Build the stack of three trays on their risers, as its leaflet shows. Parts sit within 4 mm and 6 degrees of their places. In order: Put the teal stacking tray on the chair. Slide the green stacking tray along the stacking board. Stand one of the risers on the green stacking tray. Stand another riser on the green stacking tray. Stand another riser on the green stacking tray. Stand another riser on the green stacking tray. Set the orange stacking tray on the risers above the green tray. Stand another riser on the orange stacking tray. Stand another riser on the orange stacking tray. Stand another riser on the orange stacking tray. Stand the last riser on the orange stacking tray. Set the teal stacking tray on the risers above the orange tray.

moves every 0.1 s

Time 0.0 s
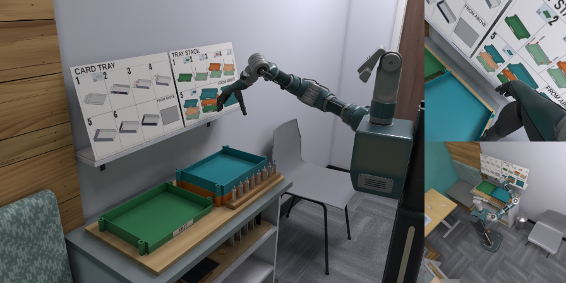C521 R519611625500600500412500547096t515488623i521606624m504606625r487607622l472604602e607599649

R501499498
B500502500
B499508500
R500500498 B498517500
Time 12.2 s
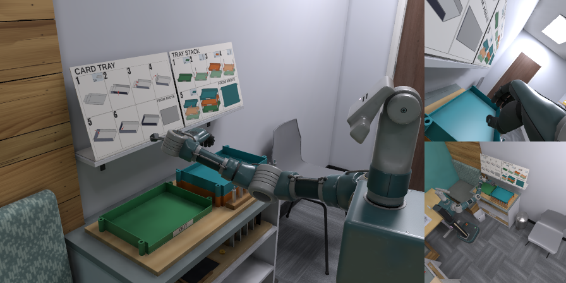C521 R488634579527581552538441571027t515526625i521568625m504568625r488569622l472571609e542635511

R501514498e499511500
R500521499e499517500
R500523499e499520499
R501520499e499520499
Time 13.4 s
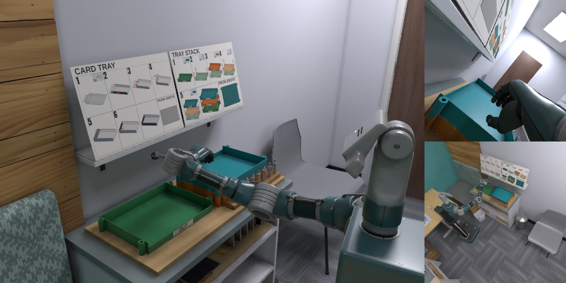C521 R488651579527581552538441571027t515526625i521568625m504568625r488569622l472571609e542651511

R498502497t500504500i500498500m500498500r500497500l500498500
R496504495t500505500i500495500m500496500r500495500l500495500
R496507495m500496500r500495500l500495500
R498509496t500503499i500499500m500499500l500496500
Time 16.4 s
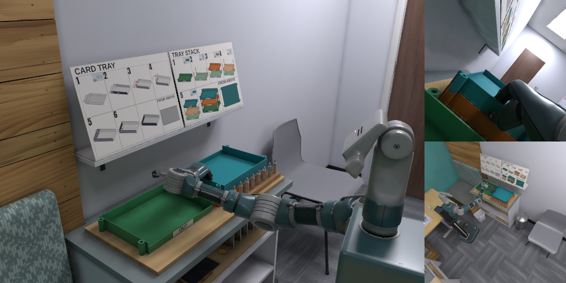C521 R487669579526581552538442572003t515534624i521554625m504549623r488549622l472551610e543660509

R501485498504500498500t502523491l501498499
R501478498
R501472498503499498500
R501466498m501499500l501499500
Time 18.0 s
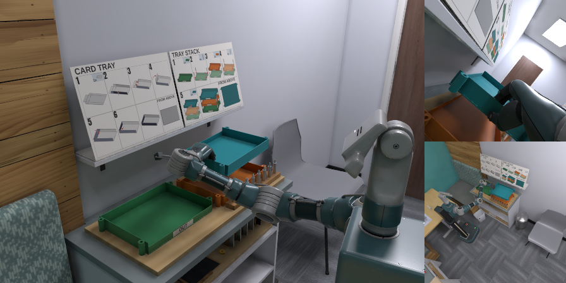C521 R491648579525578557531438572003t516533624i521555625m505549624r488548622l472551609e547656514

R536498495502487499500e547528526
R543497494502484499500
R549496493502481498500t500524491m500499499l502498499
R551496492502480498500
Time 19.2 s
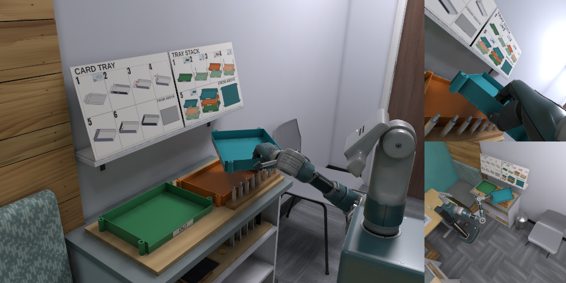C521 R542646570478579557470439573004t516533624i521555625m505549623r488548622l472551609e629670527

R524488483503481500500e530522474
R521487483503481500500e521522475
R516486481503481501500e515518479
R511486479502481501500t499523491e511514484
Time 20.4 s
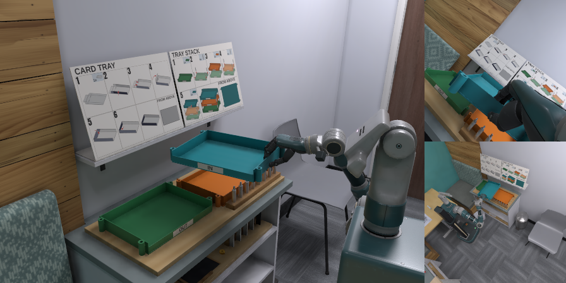C521 R546630540443580521424439524004t515533624i521555625m505549623r488548622l472551609e640672521

R485489468501480502500
R482492467501480502500
R479495465501480502500
R476497464501480502500
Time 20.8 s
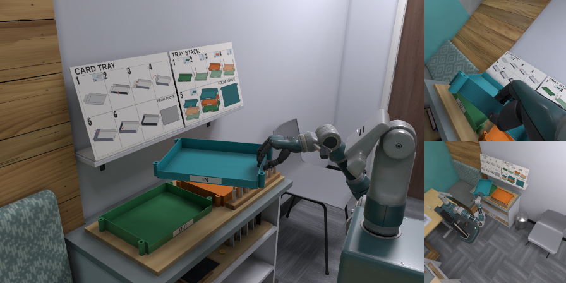C521 R538627527440580503420440501004t515533624i521555625m505549623r488548622l472551609e638666525

R472500462501480502500
R468504461500480502500
R465507459500481502500
R464509459500481502500e495463515
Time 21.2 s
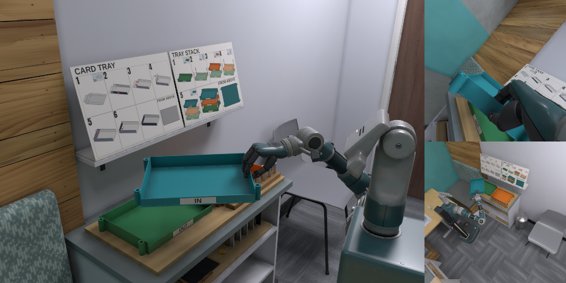C521 R525629510442580486423440479004t515533624i521555625m505549623r488548622l472551609e635654531

R469509466500485502500e496462512
R477507477499491503500e492482508
R481505482499493503500e478513506
R480506482499493503500e465534505
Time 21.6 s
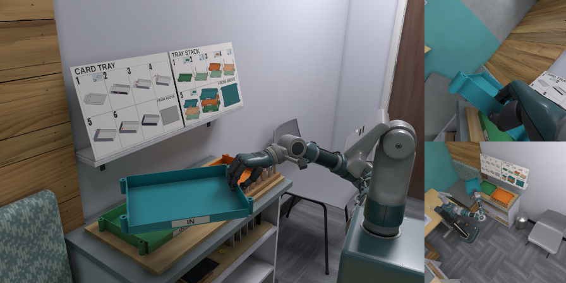C521 R515633499445580477427440466004t515533624i521555625m505549623r488548622l472551609e630644536

R474508477500491502500e455539503
R467512469499488503500e446539500
R464513464499487503500
R466514465499487502500
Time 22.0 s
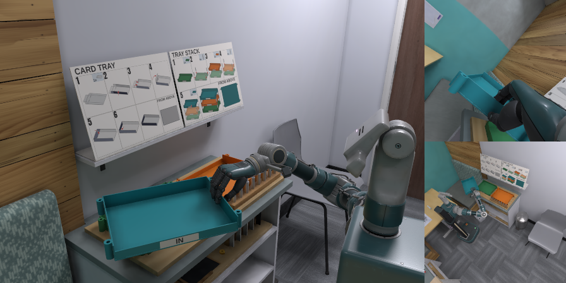C521 R502639488449580468434440456004t515533624i521555625m505549623r488548622l472551609e607658536

R471511470500489502500
R476510476500491502500
R481507481499493503500
R486505486499495503500
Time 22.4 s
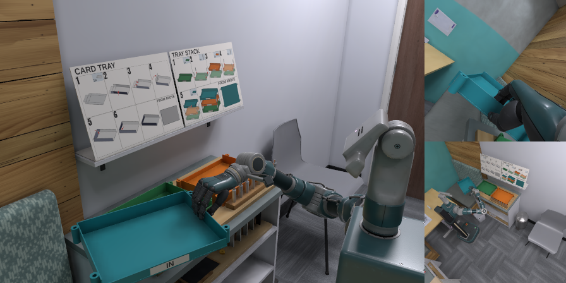C521 R491643477454580461441440446004t515533624i521555625m505549623r488548622l472552609e590665533

R492502490499497502500
R497499495499498502500
R500498498498499503500
R501498499
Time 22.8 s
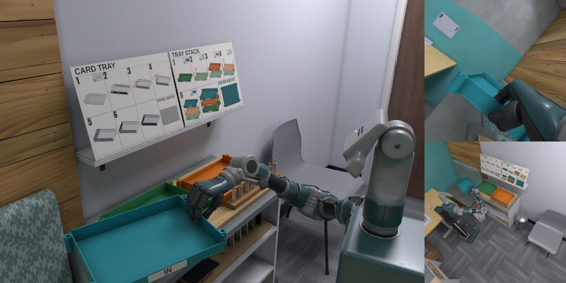C521 R489644475455580459443439444004t515533624i521555625m505549623r488548622l472552609e587666532

R501499499498501503500
hold
R501498499498500502500
hold
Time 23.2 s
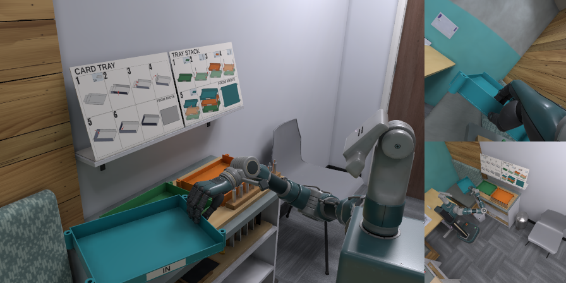C521 R489645475454579459443438445004t515533624i521555625m505549623r488548622l472551609e587667531

hold
R500498498 B500498499
B500493496
B500485492
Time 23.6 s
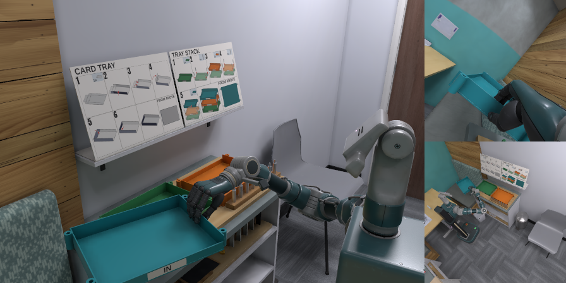C521 R489644476454579459443438446004t515533624i521555625m505549623r488548622l472552609e588667532

Rt499524491i500487495l502498499 B500477487
B500469483
B500462479
R501498499499500503500i498488496l501498499 B500457477
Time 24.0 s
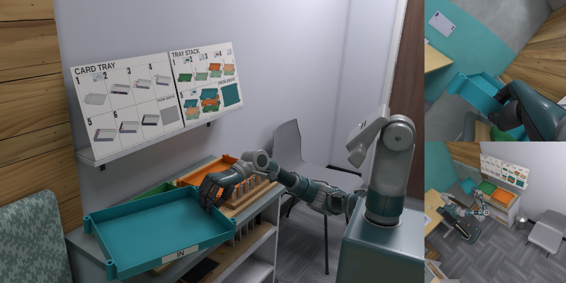C521 R498644492452579461441438448004t515533624i522554625m505549623r488548622l473552609e599667543

B500452474
B499449472
Ri499485494l501498499 B499446470
B499444469
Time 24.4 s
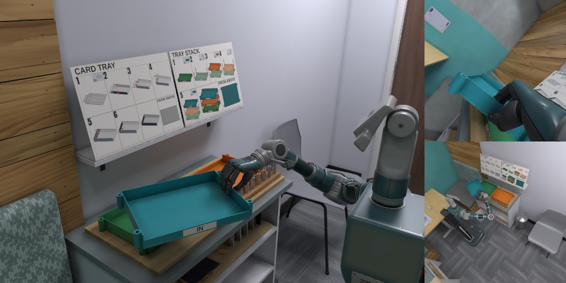C521 R513644515449578464438438453005t515533624i521557626m505549623r488548622l472552609e620667561

B500443468
B500444469
B499447470
B499450472
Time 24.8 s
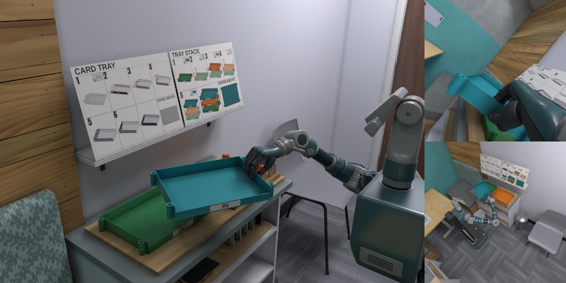C521 R537644546446578470433438459004t514533624i522555625m505549623r488548622l473553609e645667579

R500498497499500502500 B499454474
B500458477
B500464480
B500471484
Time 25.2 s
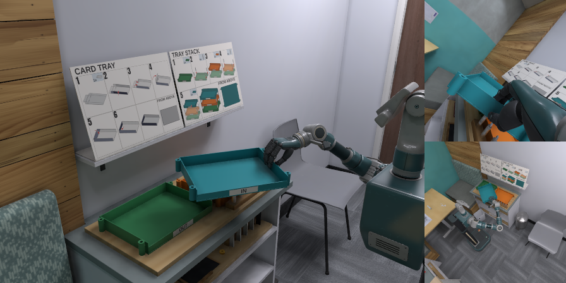C521 R555644565444578473431438464004t514533624i522555625m505549623r488548622l473553609e665667590

B500478488
B500486493
B500494496
B502496497
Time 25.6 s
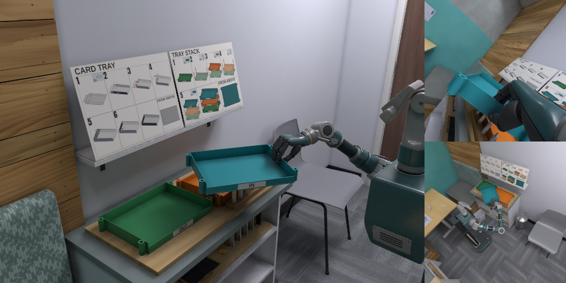C521 R562644572443578475430438466004t514533624i522555625m505549623r488548622l473553609e672667595

B505490494
B510481488
Rt501523491i499487495l500498499 B514471482
B517464477
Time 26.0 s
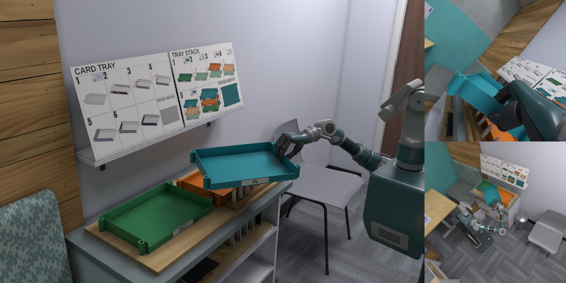C521 R567644581442578476429438468004t514533624i522555625m505549623r488548622l472553609e679667601

B519457474
B522452470
B524448468
B525446466
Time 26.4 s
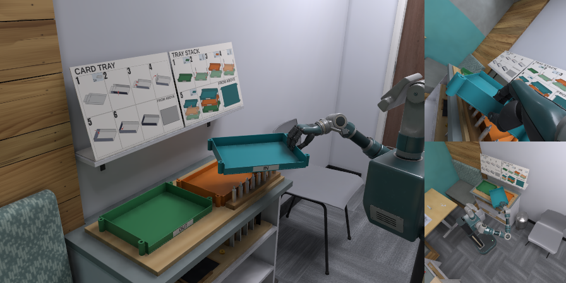C521 R584644607440578481426438474004t515533624i522555625m505549623r488548622l472554609e697667617

B525445465
B525444465
B524445466
B523448467
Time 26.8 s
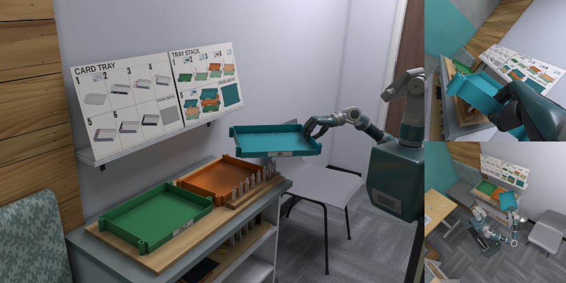C521 R607644637439578487424438482004t515533624i522555625m505549623r488548622l472554609e720667635

B522452469
B520457473
B517464477
B514471482
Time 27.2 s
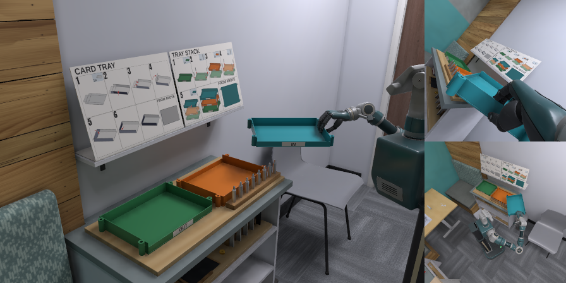C521 R628644658438578492423438488004t515533624i522555625m505549623r488548622l472554609e740667647

B510479486
B506487492
Rt502524492m500498499 B503494496
B506495496
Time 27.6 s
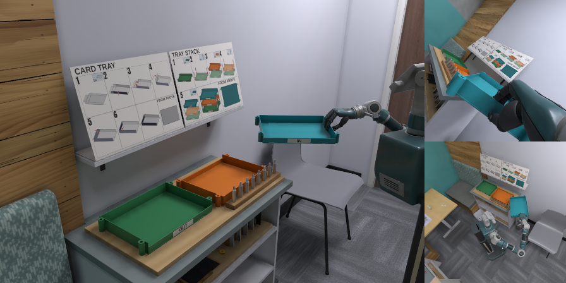C521 R635644665438578494422438490004t515533624i522555625m505549623r488548622l472554609e748667651

B513490491
B522482484
B531473477
B538466472
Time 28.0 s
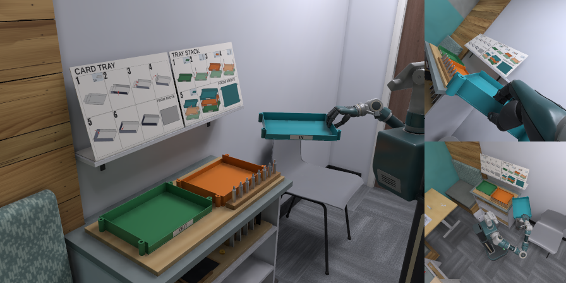C521 R642644676438578497422438493004t515533624i522555625m505549623r488548622l472554609e754667658

B544461468
B548458465
B550456462
B551454461
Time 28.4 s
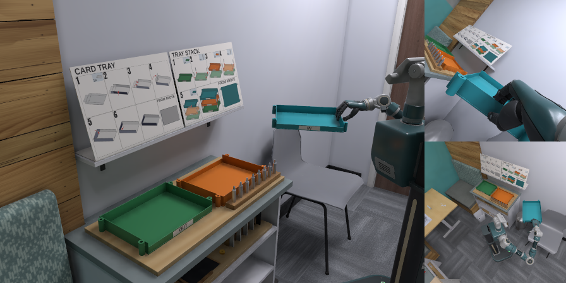C521 R663644705438578503422438501004t515533624i522555625m505549623r488548622l472554609e772667675

B551454461
B549456462
B546459464
B542463468
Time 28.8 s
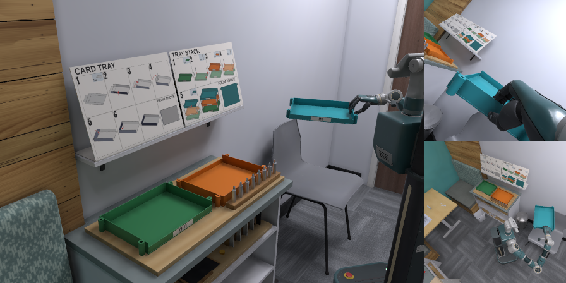C521 R689645733438578510422438510004t515533624i523555625m505549623r488548622l473554609e794667691

B536468473
B529474478
B521482484
B513489491
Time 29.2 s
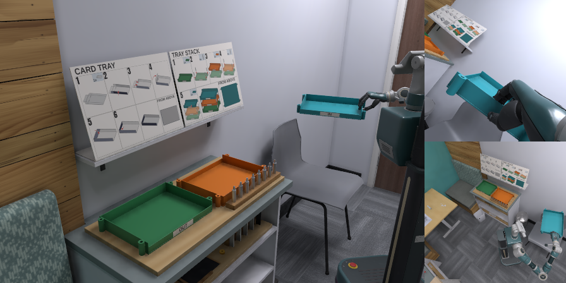C521 R706644749439578514423438515004t515533624i523555625m505549623r488548622l473554609e808667700

hold
hold
R499498498t503524491l501498500
hold
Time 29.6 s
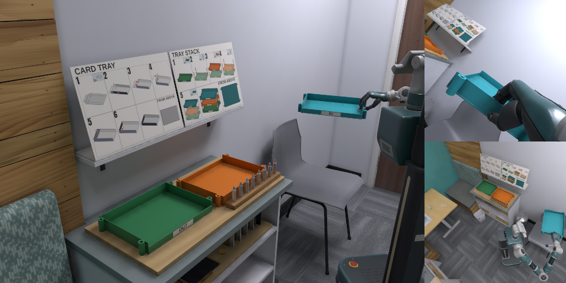C521 R707644750439578514423438515004t515533624i522555625m505549623r488548622l473554609e809667701

hold
hold
hold
hold
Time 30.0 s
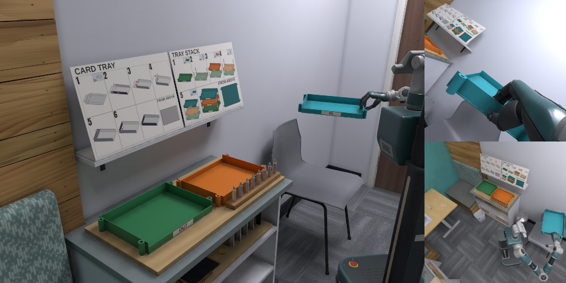C521 R707644750439578514423438516004t516533624i523555625m505549623r488548622l473554610e809667701

R500508499
R500520499
R500532499
R500539499500501502500
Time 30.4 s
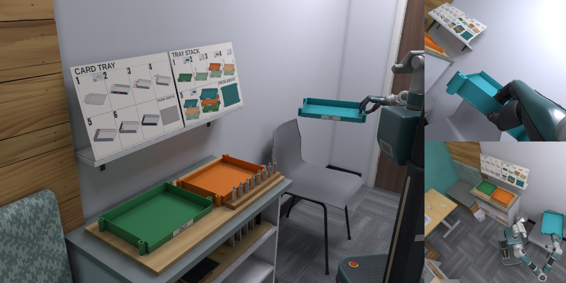C521 R708652750439578514423438515004t516533624i523555625m505549623r488548622l473554610e810671698

R501546499
R501550499
R501552500501501502500
R501552500
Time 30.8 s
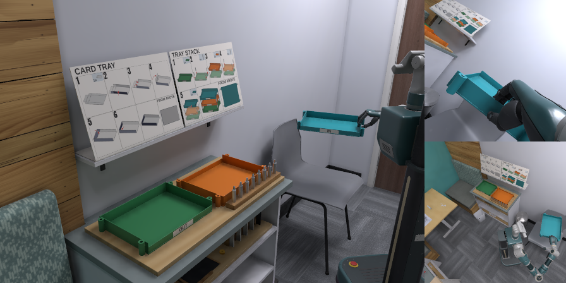C521 R708673751439578515424437517004t516533624i523555625m505549623r488548622l473554610e811680689

R501552499e498518480
R501553499500501501500e496517482
R501553500e492519482
R501552500e488522482
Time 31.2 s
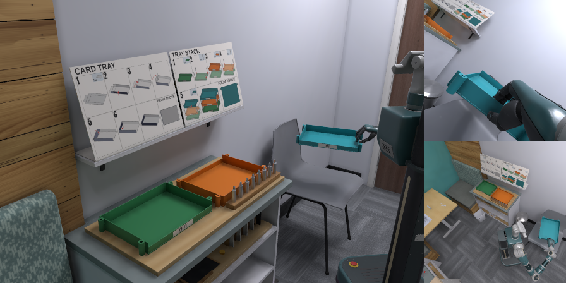C521 R709696751440578515424438518004t516533624i523555625m505549623r488548622l473554610e809687681

R501552500501501502500t500524491l501497499e486522483
R501552499e484522483
R501552499500501502500e482521484
R501552499e480520486
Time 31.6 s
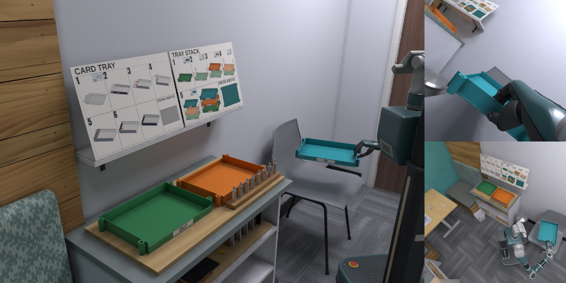C521 R710718751439578515424438520004t516533624i523555625m505549623r488548622l473553610e803695675

R501552499501501502500e478520488
R501552499e476519490
R501551500e474517493
R500549500e473514497
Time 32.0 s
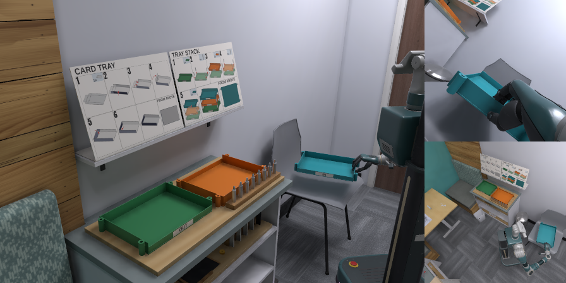C521 R710741752439578516425437520004t516533624i523555625m505549623r488548622l473553610e794702671

R500545499e475512499
R500540499e477510501
R500532499501501501500e479507503
R500526500e482505504
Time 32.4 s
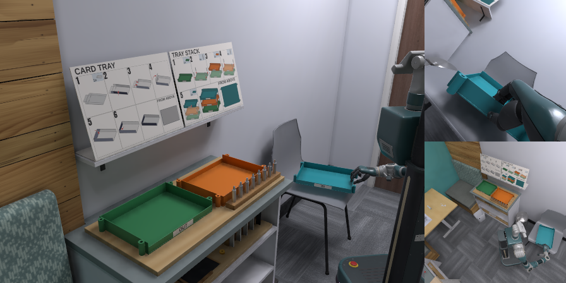C521 R710759752439578516425437521004t516533624i523555625m505549623r488548622l473553610e785706672

R500519499e485503504
R500515499e488503504
R500510499e491502504
R500507499e493502503
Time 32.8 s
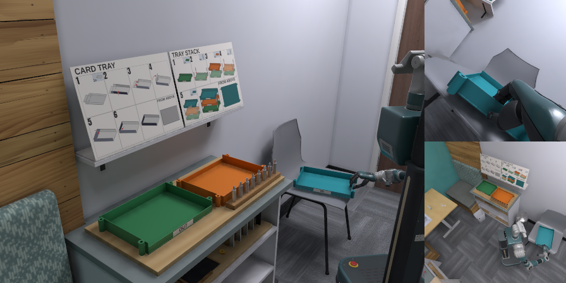C521 R711767752440578516425437521004t516533624i523555625m505549623r488548622l473553610e780707674

R500505499e493501503
R499505499e493501503
R499504499e494501503
R500503499e495501503
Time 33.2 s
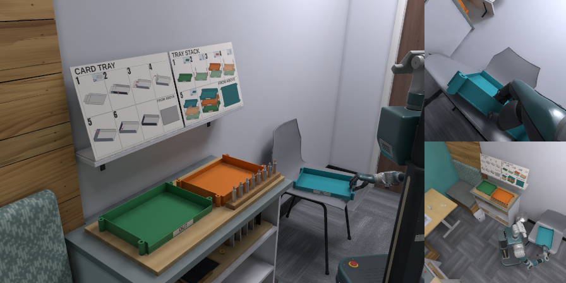C521 R710769752440578516425437521004t516533624i523555625m505549623r488548622l473553609e778707674

Re496500502
hold
hold
hold
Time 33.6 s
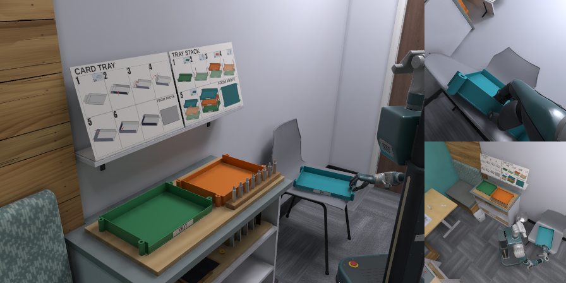C521 R711770752439578516425437521003t516534624i522554625m505549623r488548622l473553609e778707675

R499500499499500500500t500512496i499493498m500499499l501499500
Rt501500500i500500501m500499500l501500500
Rt500499500i500501500m500501500r500501500l500501500
Rt500499500i500501499m500502500r500502500l500502500
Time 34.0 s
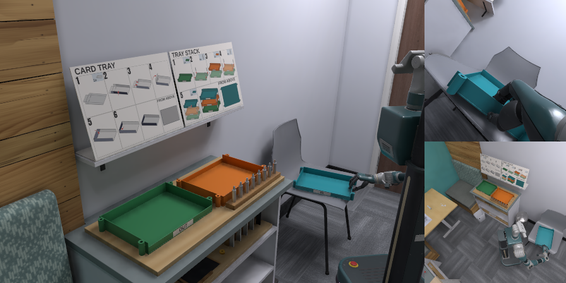C521 R710769752440578516425438521007t516532624i523558626m505550624r488549622l473554610e778707675

Rt500499500i500500499m500503500r500503500l500502500
Rt500497500i500501499m500503500r500504500l500502500
Rt499492500i500508499m500512501r500510500l499515500
Rt499486500i500515499m500514501r500520500l499518499
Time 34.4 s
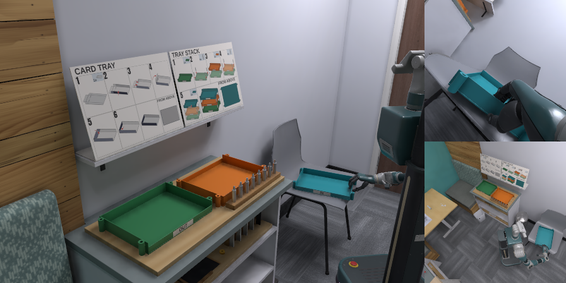C521 R710770751439578516425437521018t516527624i523562625m505558624r488556622l472563610e778707675

R500500499t499490500i498514500m500515502r500518500l500515499
Rt500497500i498507500m499510501
hold
Ri500499500
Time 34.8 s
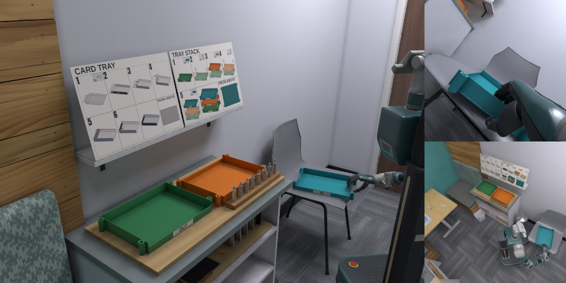C521 R711770751439578516425437521035t515521624i521572625m504571625r488571622l473574609e778707675

R499492500m500501500
R499480500t500501500
R500468500
R501460501
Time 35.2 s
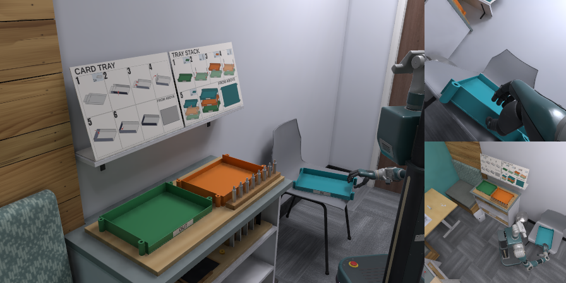C521 R711761752439578516425437521034t515522624i521572625m504571625r488571622l473574609e782707673

R503456507500501499500
R506453516500503498500
R509451524499504498500
R511451527499504499500
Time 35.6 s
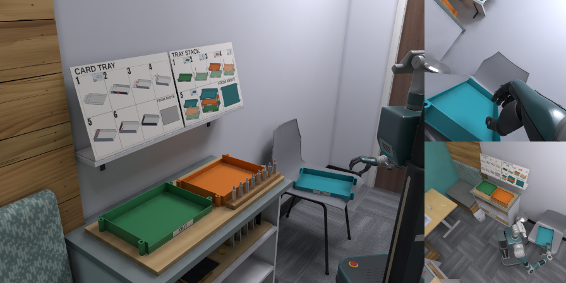C521 R714741759442580517424440525034t515522624i521572625m504571625r488571622l473574609e792702674

R512451529499505499500
R512451529499505498500e518479522
R511450529498505498500
R512450528498506498500
